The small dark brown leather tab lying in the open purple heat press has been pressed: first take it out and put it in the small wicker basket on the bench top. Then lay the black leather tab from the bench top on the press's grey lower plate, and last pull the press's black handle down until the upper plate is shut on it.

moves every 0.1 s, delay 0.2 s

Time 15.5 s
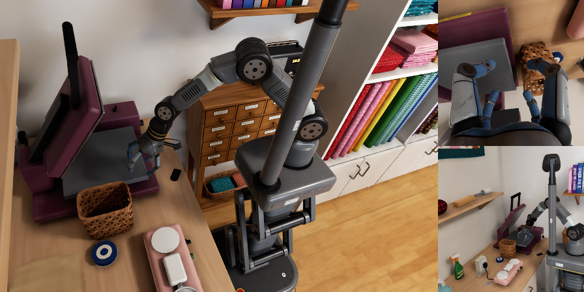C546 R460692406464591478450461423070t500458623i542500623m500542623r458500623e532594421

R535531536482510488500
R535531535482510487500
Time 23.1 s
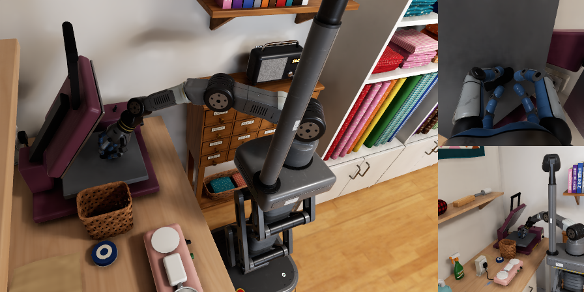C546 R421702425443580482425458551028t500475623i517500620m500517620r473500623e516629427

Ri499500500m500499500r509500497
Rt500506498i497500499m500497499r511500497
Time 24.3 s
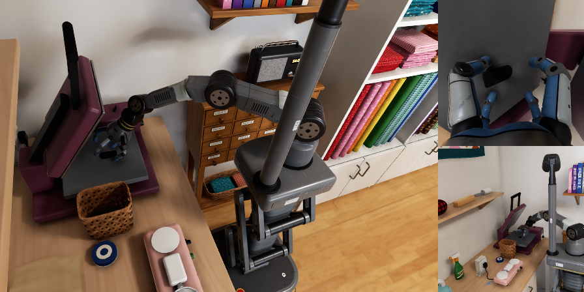C546 R423698425442579482425457551088t500446622i547500623m500548623r450500623e518622428

R522455507498499510500t500507501
R523450508497499512500t500508501
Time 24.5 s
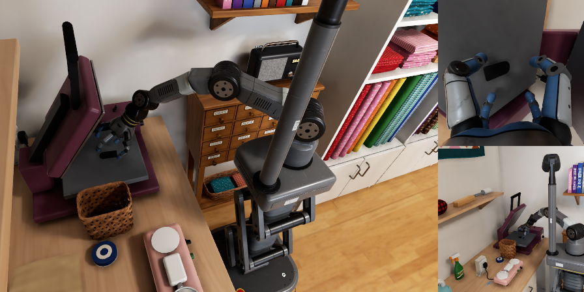C546 R426690426438576480427454551090t500444622i547500623m500548623r450500623e521613429

R523447507496498514500
R523445507496498515500
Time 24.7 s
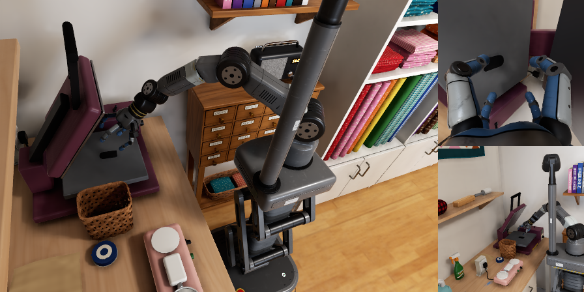C546 R430680428432570478431449552084t500450623i548500623m500548623r452500623e526602430

R521444507496498515500
R518443506495498514500
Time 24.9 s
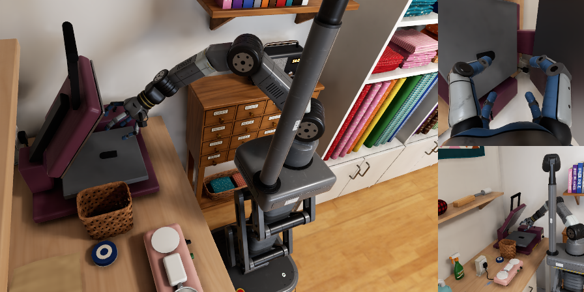C546 R435668430425561475437444553083t500452623i548500623m500548623r452500623e533594431

R516443504495498514500
R512442503496498514500
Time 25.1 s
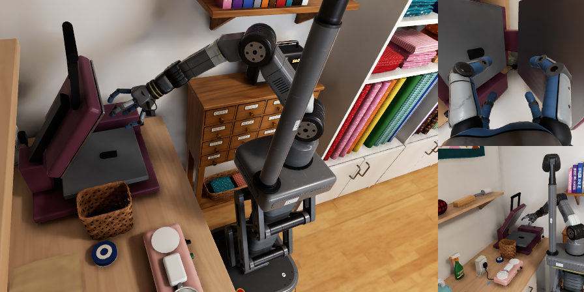C546 R438655432419552472442440555082t500452623i548500623m500548623r452500623e540588432

R507442502496498513500
R500442499496498512500
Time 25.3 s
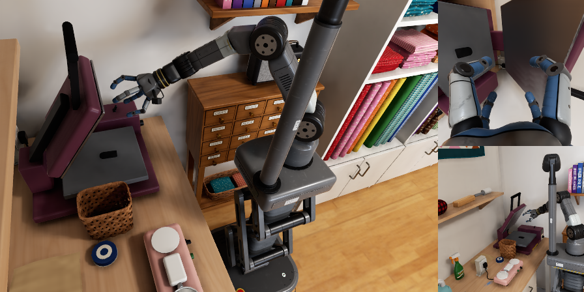C546 R441643433415542469448436556082t500452623i548500623m500548623r452500623e546583431

R495442497496499512500
R488444495496499512500
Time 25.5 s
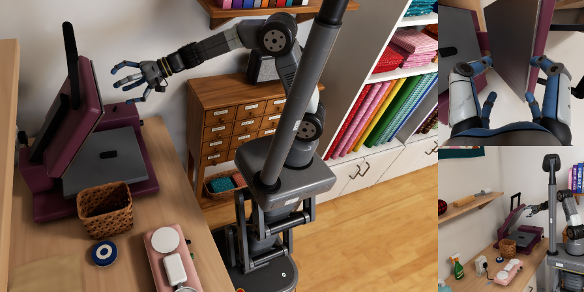C546 R441630433412533467453433558082t500452623i548500623m500548623r452500623e550580431

R483446493496498512500
R478451491496498511500
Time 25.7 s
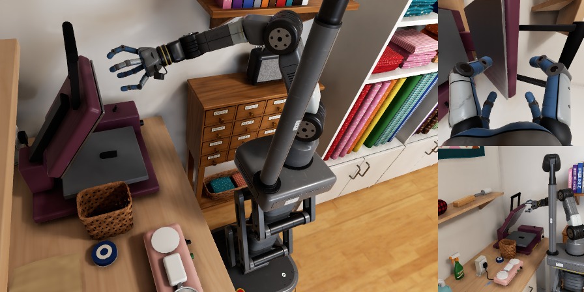C546 R438618432409524465459431560082t500452623i548500623m500548623r452500623e551579430

R475459490497499509500
R475471490498499506500
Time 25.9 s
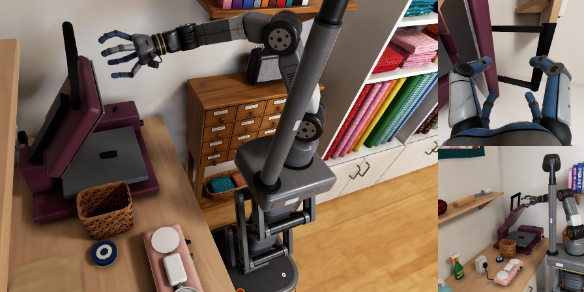C546 R433607429408516463463430561082t500452623i548500623m500548623r452500623e549580430

R478481491498500504500
R485490493499500503500
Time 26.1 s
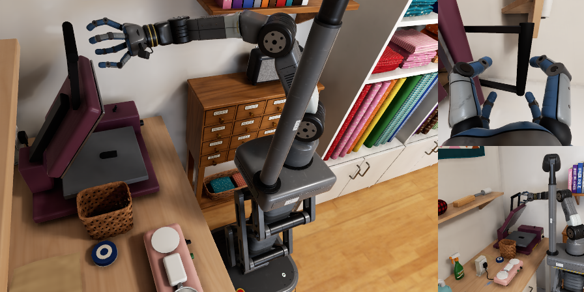C546 R427600427408511462466430562082t500452623i548500623m500548623r452500623e545583430

R491496496
R496498498
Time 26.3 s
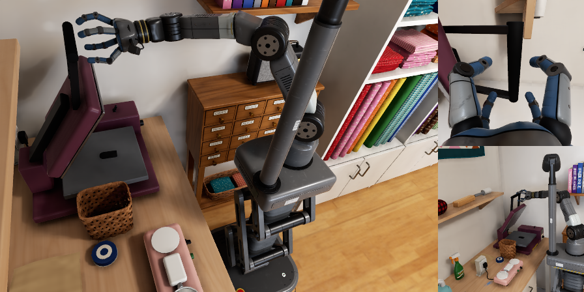C546 R423598425408509462467430563082t500452623i548500623m500548623r452500623e542585430

hold
R502499499
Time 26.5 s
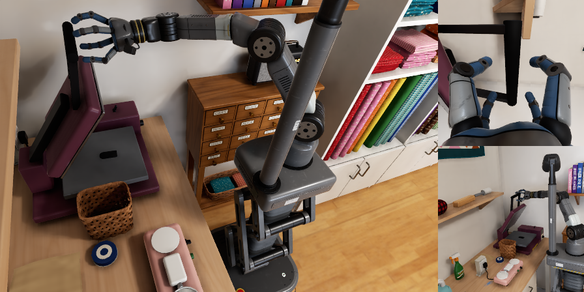C546 R422598425408509462467430563082t500452623i548500623m500548623r452500623e541586430

hold
R501499499t500503500i495500500m500495500r505500500
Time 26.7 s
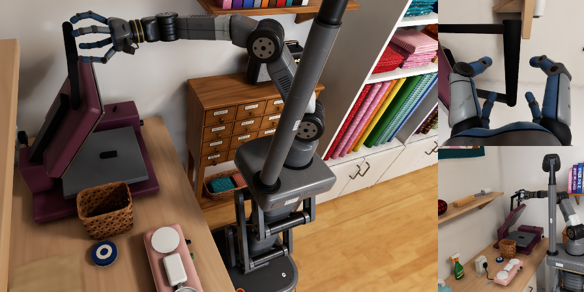C546 R422598425408509462467430563082t500452623i548500623m500548623r452500623e541586430

R495498497
R488499494t500504500i495500500m500495500r505500500
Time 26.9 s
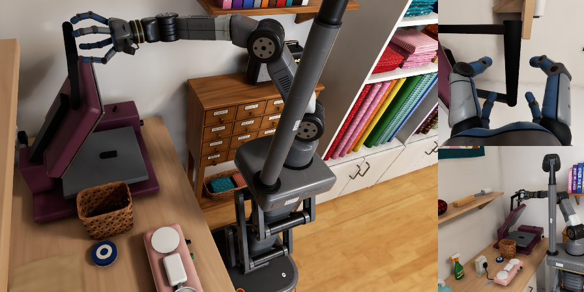C546 R422598425408509462467430563081t500453623i547500623m500547623r453500623e541586430

R485499494t500505500i495500500m500495500r505500500
R487499495t500505500i495500500m500495500r505500500
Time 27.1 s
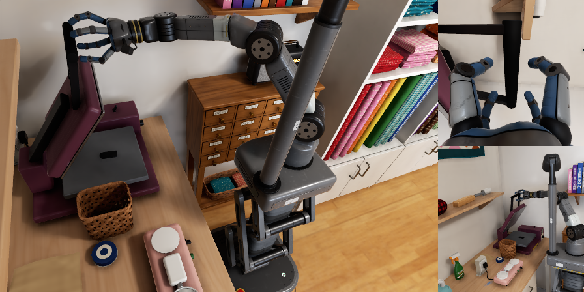C546 R419598424408509462467430563075t500455623i543500623m500544623r456500623e539588429

R493499496t500505500i495500500m500495500r505500500
Rt500505500i495500500m500495500r505500500
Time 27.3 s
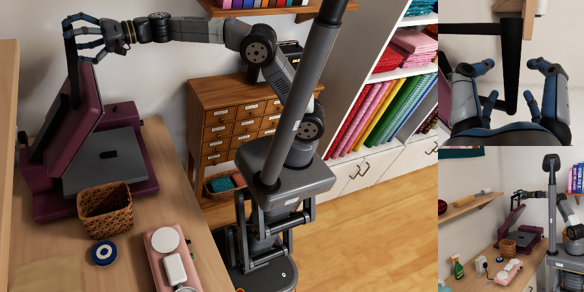C546 R416598422408509462467430563070t500458623i541500623m500541623r459500623e536591429

Rt500505500i495500500m500495500r505500500
Rt500505500i495500500m500495500r505500500
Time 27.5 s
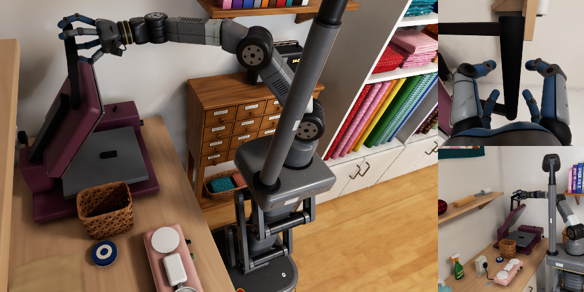C546 R415598422408509462467430563064t500461623i538500623m500539623r461500623e535591429

Rt500505500i495500500m500495500r505500500
Rt500505500i495500500m500495500r505500500
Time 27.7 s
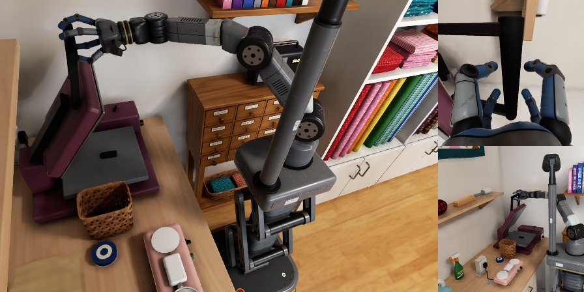C546 R415598422408509462467430563058t500464623i535500623m500536623r464500623e535591429

R506501501500500499500t500505500i495500500m500495500r506500500
R512504503501500498500t500505500i495500500m500495500r506500500
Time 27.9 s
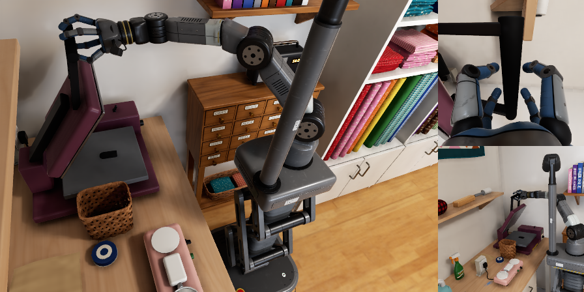C546 R415598422408509462467430563052t500467623i533500623m500533623r467500623e535591429

R520509506502500496500t500505500i495500500m500495500r505500500
R526516508502500493500t500505500i499500500m500499500r506500500
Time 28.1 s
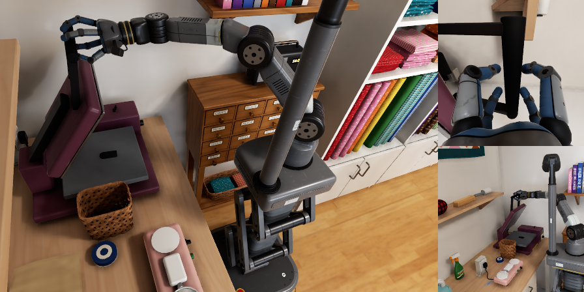C546 R417599423408510462466430563048t500470623i531500624m500531623r470500623e537590429

R532523510503500491500t500505500r506500500
R535528511504500490500t500505500m500499499r506500500
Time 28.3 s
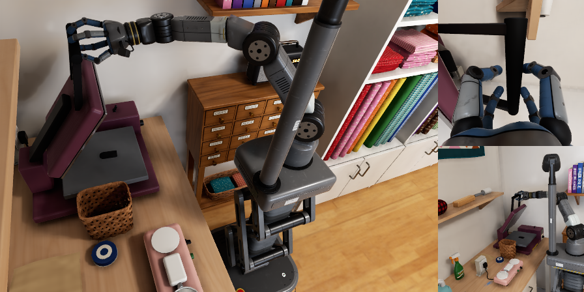C546 R422602425408515463464430562045t500473623i532500624m500532624r473500623e541586429

R534532511504500489500t500505500r506500500
R532535511504499489500t500505500i497500499r506500500
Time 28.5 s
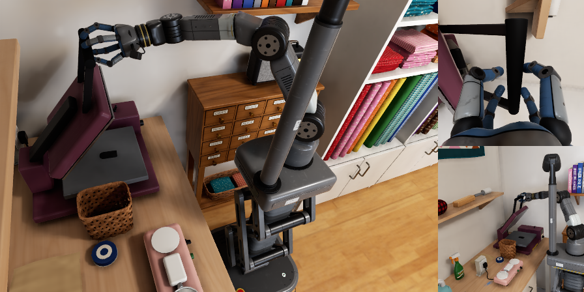C546 R430607428409521464460431560044t500476623i533500624m500533624r477500623e546582430

R530537510504499489500t500505500i497500499m500499500r506500500
R530536510504500489500t500505500r506500500
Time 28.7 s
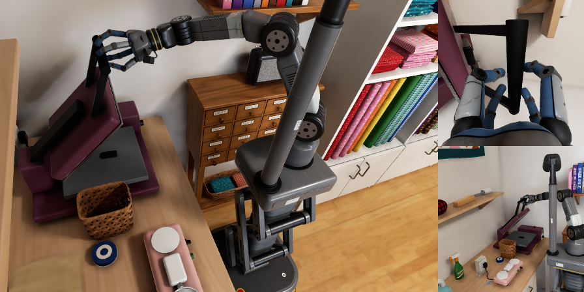C546 R437614431411529464454432558042t500479623i534500624m500534624r480500624e550580430

R531536510504500489500t500505500i498500499r506500499
R530536511504500490500t500505500r506500499
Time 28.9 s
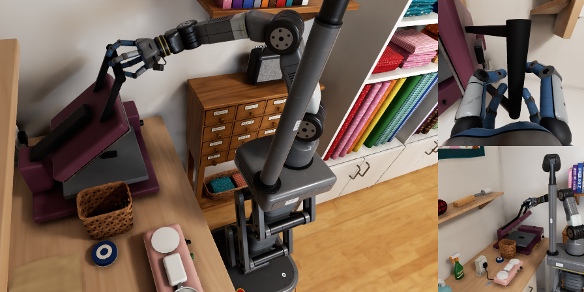C546 R442622433414537465449434556039t500482623i534500624m500535624r483500624e553579430

R528536510504500490500t500505500i499500499r506500499
R526538509503500490500t500505500r505500500
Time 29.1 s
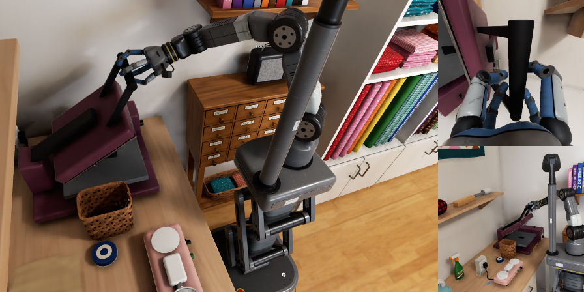C546 R449630436417544466445436554036t500485623i534500624m500535624r486500623e555578431

R523539507503500490500t500505500i499500500r504500500
R521540507504500490500t500505500i499500500r504500500
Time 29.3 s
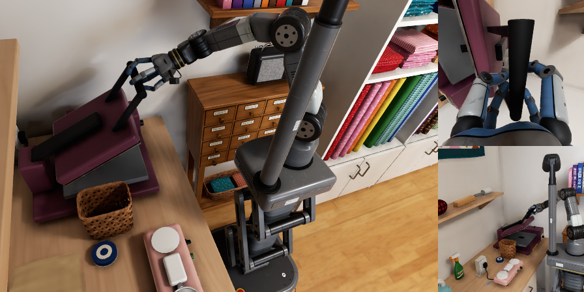C546 R454639438420551468440439552034t500488623i535500623m500535624r489500623e555578431

R520540507504500490500t500505500i499500500m500498499r505500500
R519541506503500490500t500505500r505500500
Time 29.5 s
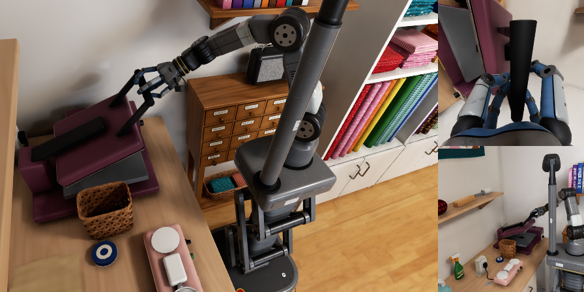C546 R458648440424557469436442550031t500491623i536500624m500536624r491500623e554578432

R517541505503500490500t500503499m500497499r503500499
R515542505504500491500t500504497i493500498m500492498r505500496
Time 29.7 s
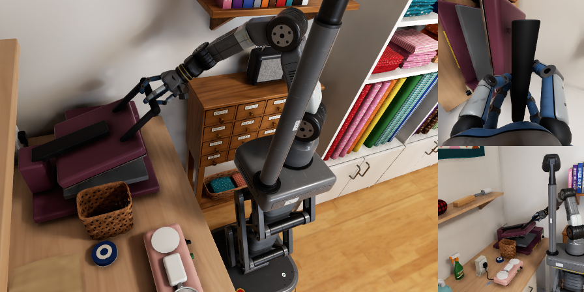C546 R462657441428563471432445549030t500493624i536500624m500537624r492500624e553579434

R512538504503500492500r505500496
R509533503503500492500
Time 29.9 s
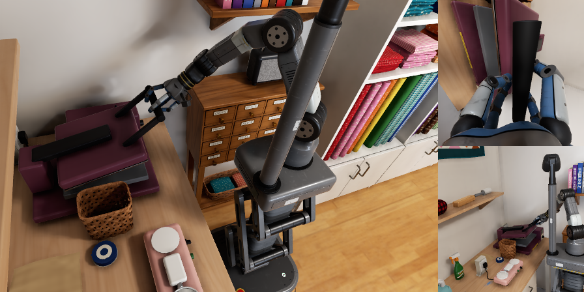C546 R465666442433569473428449547029t500493624i535500623m500536623r493500624e550581435

R507528503503500494500t500503498
R506524502502500495500i496500500
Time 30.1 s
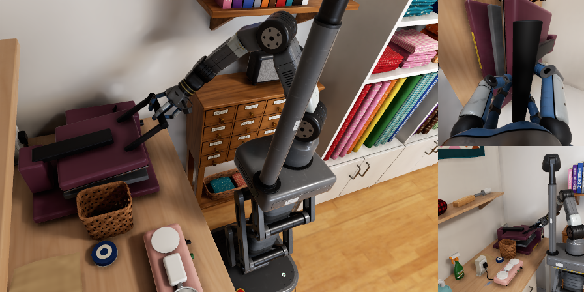C546 R467674443437573474425452546026t500494623i533500622m500533622r493500623e547584437

R505520501501501496500t500502499r504500498
R503516501501501497500i497500500m500496500
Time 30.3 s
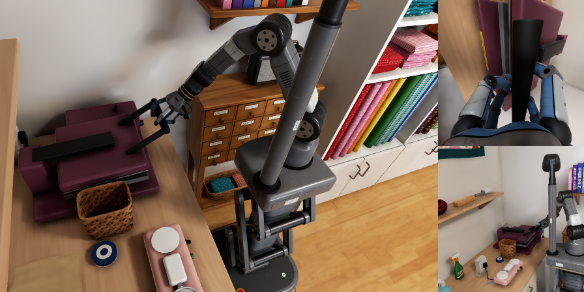C546 R468679444440576475423454545026t500493623i532500622m500533622r493500623e545586438

R503511500501500498500
R502506500501500499500
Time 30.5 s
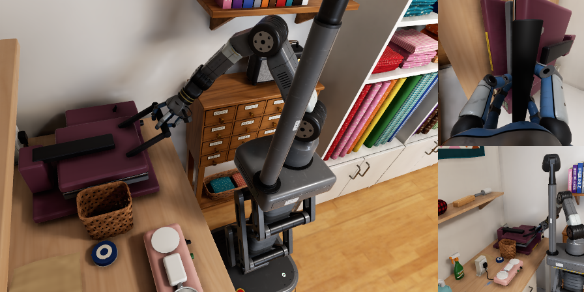C546 R468683444442578476422456545026t500493623i532500622m500532622r493500623e543587438

R503503500500500499500t500502498
R503502501r503500498
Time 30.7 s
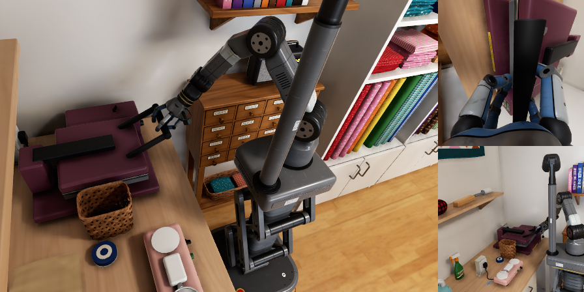C546 R468685444443579477422456544027t500493623i533500623m500534623r493500623e542588438

hold
hold
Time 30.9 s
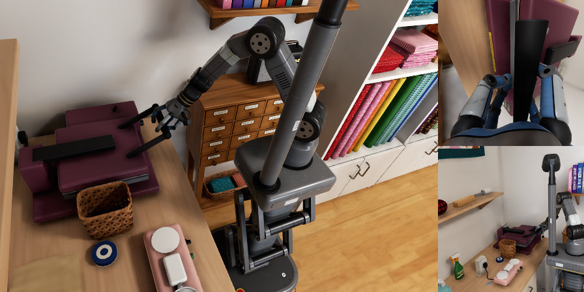C546 R468685444443579477421457544027t500493622i533500623m500534623r493500623e542588438

hold
Rt500502499
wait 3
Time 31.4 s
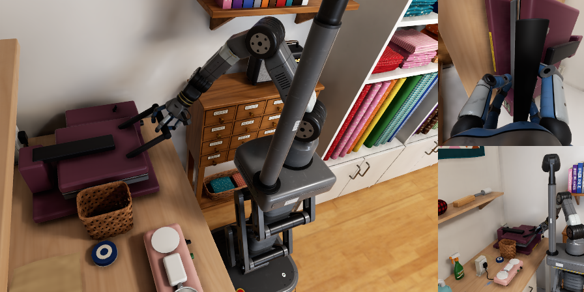C546 R468685444443579477421457544028t500493622i533500623m500534623r493500622e542588438

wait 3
R503500501t500499500i497500500m500496500r500500499
R503499501t500484502i502500500m500501500r485500502
R502498501t500469502i509500500m500508500r467500502
R502496500t500468501i512500500m500511500r462500501
R501493500t500474499i511500500m500510500
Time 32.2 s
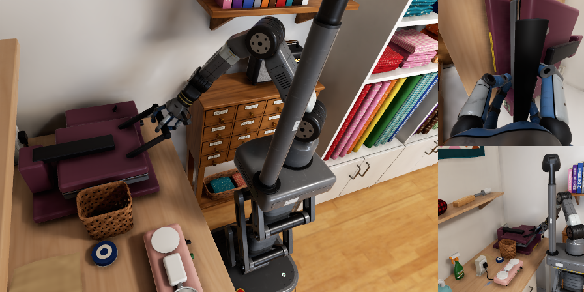C546 R468685444444579477421457544037t500485623i535500623m500536623r487500623e542588438

R500492500i508500500m500508500
R499493499t500494499i503500500m500503500r494500499
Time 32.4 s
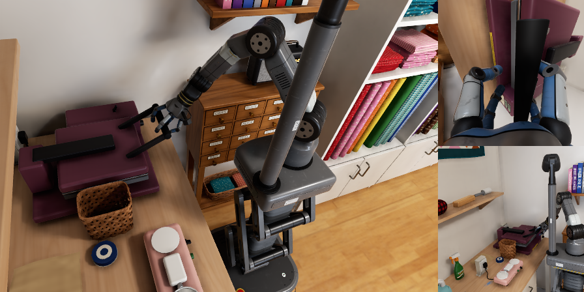C546 R469684444444579477421457544066t500463624i542500623m500542623r463500625e543587438

R499493499i500500501
R500494499i499500500m500499500
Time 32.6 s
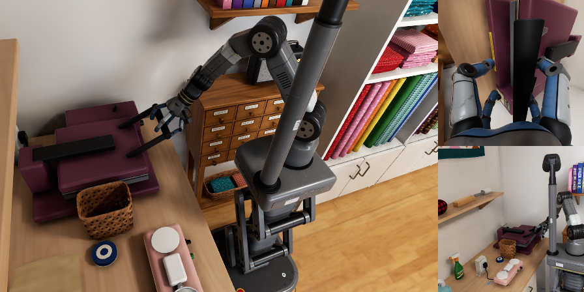C546 R469683444443579476421457544079t500454623i547500623m500547623r454500624e543587438

R502496500t500501500r501500500
R504494500
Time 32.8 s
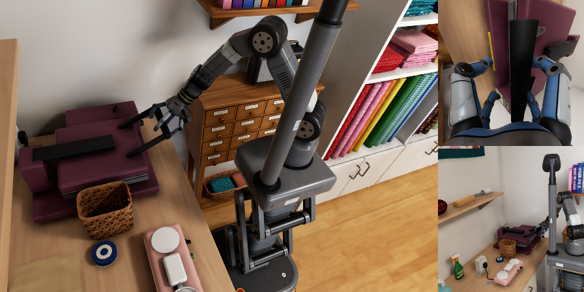C546 R468682444443579476421457544080t500454623i547500623m500547623r453500624e544586437

R507491501
R510487503
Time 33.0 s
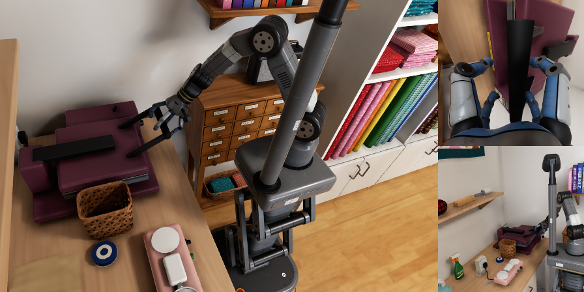C546 R469681444443579476421457544079t500454623i546500623m500546623r454500623e544586437

R513483504
R515478504
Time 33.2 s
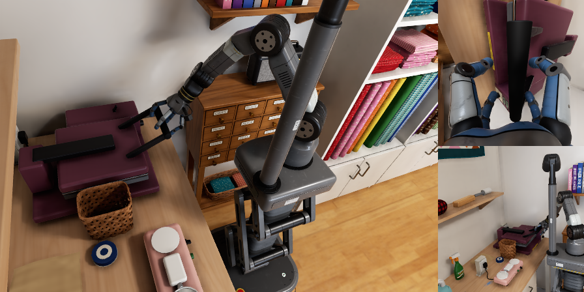C546 R470679444443579476422457544079t500454623i546500623m500546623r454500624e547584437

R515474504
R516471505
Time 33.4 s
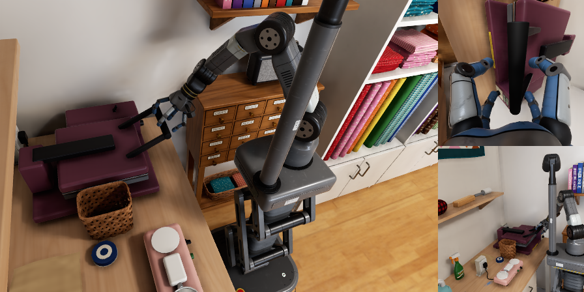C546 R473675446443579476422457544078t500454623i546500623m500546623r454500624e550581436

R516469505
R513474504
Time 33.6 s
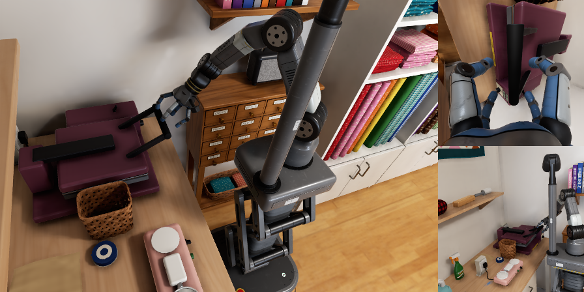C546 R476669447443579476422456544078t500454623i546500623m500546623r454500624e555578435

R510482503
R505490501
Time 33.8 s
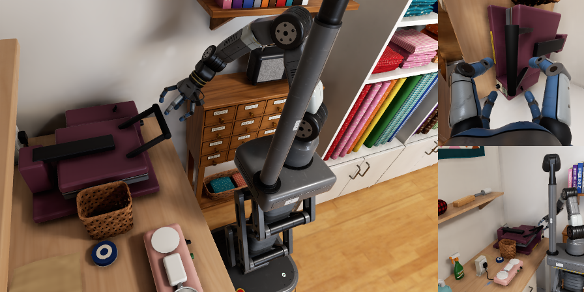C546 R479663448443579477422456544078t500454623i546500623m500546623r454500624e559576433

R502496500
hold
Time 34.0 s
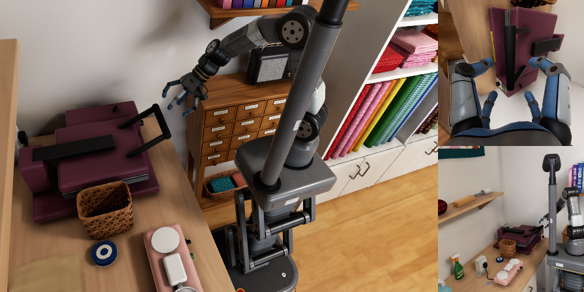C546 R480660449443579476422456544078t500454623i546500623m500546623r454500624e561575433

hold
R502499500
